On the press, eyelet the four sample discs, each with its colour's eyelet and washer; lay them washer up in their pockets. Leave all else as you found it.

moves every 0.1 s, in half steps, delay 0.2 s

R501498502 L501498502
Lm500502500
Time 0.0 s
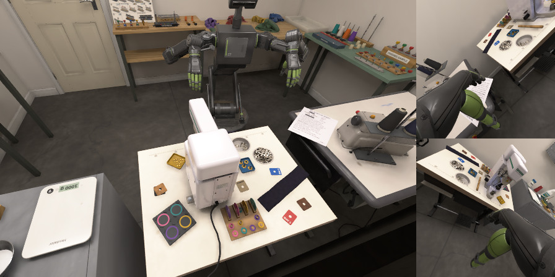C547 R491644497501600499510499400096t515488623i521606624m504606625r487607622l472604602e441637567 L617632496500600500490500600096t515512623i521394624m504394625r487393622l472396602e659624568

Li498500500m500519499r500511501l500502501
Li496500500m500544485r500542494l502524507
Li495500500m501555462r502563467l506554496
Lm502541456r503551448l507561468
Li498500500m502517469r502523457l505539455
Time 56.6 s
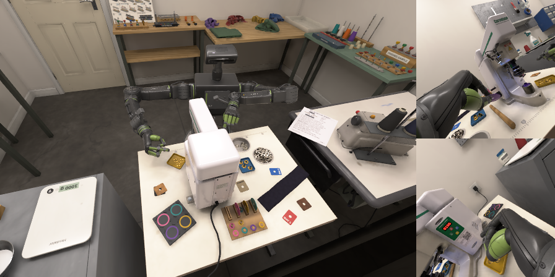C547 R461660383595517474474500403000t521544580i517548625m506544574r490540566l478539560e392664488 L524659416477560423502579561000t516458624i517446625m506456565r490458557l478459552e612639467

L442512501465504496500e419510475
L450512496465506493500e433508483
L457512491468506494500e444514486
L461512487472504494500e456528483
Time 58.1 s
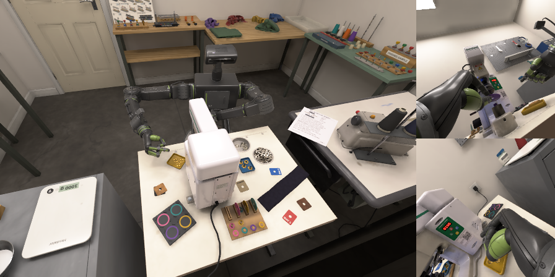C547 R461660383595517474474500403000t521544580i517548625m506544574r490540566l478539560e392664488 L498664412475521406505598521000t516458624i517446625m506456565r490458557l478459552e580646453

hold
L503498501
Lt500494498
L502504496496500505500e499518494
L505514490490500514500e498548485
L503518486488500515500e498560482
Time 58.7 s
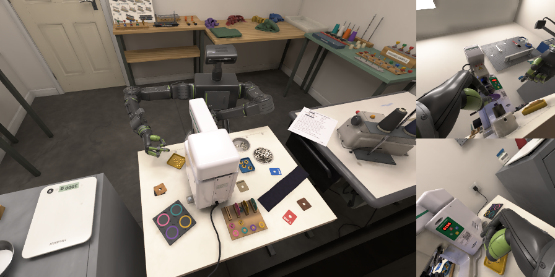C547 R461660383595517474474500403000t521544580i517548625m506544574r490540566l478539560e392664488 L498664412475521406505598521000t516458624i517446625m506456565r490458557l478459552e581646453

L500512486e500544488
L498506489e503528493
L500504496e502522496
L502504499e505520497
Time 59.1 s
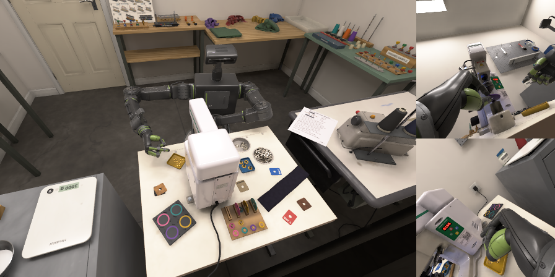C547 R461660382595517474474500403000t521544580i517548625m506544574r490540566l478539560e392664488 L498667409474513404498599514000t515458624i517446625m506456565r490458557l478459552e581656450

Le503518498
L502500503e503518498
L501500506e505522497
L501500506e503518498
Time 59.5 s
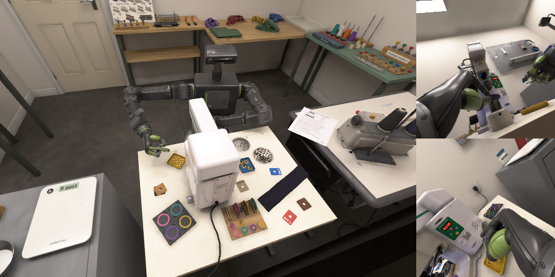C547 R461660383595517474474500403000t521544580i517548625m506544574r490540566l478539560e392664488 L498668408474513404498599514000t515458624i517446625m506456565r490458557l478459552e582661450

L502502503e503520498
Le502514499
hold
hold
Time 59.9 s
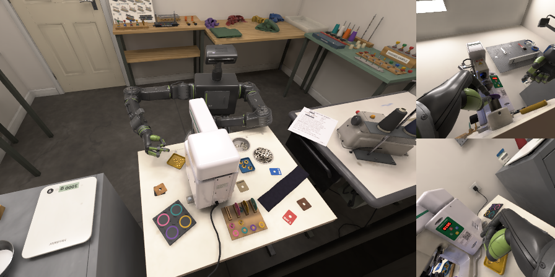C547 R461660383595517474474500403000t521544580i517548625m506544574r490540566l478539560e392664488 L498668408474513404498599514000t515458624i517446625m506456565r490458557l478459552e583665449

hold
Le496492500
Le488468503
L501500502e482454504
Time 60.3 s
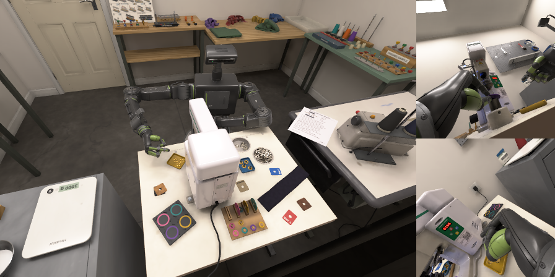C547 R461660383595517474474500403000t521544580i517548625m506544574r490540566l478539560e392664488 L498668408474513404498599514000t515458624i517446625m506456565r490458557l478459552e583665449

L503500501e478452507
L503498501e483466506
Le492490503
hold
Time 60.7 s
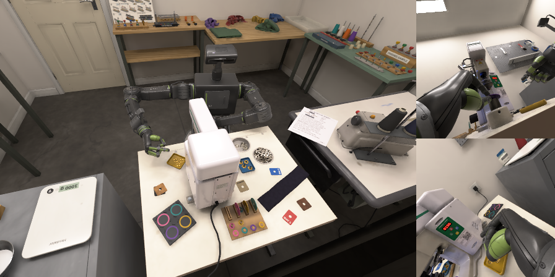C547 R461660383595517474474500403000t521544580i517548625m506544574r490540566l478539560e392664488 L498668408474513404498599514000t515458624i517446625m506456565r490458557l478459552e580657450

hold
Lt501496499i500505499
Lt500499500i500501500
Lt500502500i500499500
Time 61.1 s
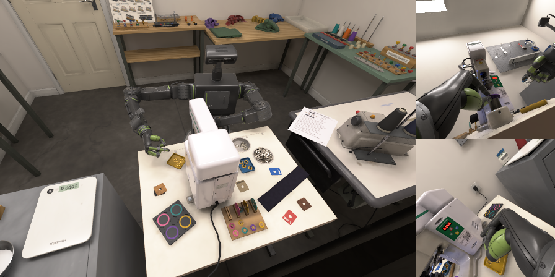C547 R461660383595517474474500403000t521544580i517548625m506544574r490540566l478539560e392664488 L498668408474513404498599514000t515458624i517446625m506456565r490458557l478459552e580656451

Lt500504500i500497500
Lt500508500i499494500m500500501r500500501l500500501
Lt500508500i499494500m500501505r500500503l500501504
Lt500505500i499497500m500500504r500500504
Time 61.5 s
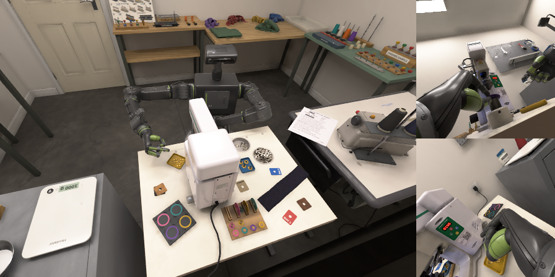C547 R461660383595517474474500403000t521544580i517548625m506544574r490540566l478539560e392664488 L498668408474513404498599514000t515461624i516443625m506456564r490458557l478459552e580656450

Lm500500503r500500504l500500502
L503498505m500500502r500503504l500500502
L507498515m500500502r500502504
L509498522503500501500m500500502r500501503e511514498
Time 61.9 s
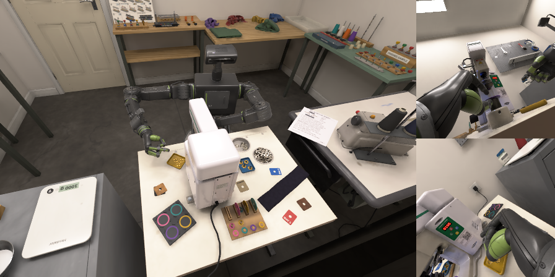C547 R461660383595517474474500403000t521544580i517548625m506544574r490540566l478539560e392664488 L498669408474513404498599514005t515467624i515439626m506456569r490458562l478460556e580656450

L515492524507500500500m500500502r500500502l501500502e522522498
L524486520514498500500m500500502e537524498
L532478518523496502500m500500502e543514501
L537474514529496501500m500500502l500501501
